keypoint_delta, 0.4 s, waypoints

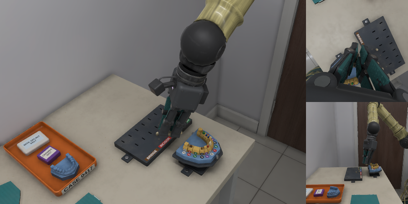R 10 522 541, -30 95 -2, -7 0 100, 8. Base. Camera 635, -4 63 77, 100 6 0

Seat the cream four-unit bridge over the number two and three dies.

R530500473495500528510500518 B500500500
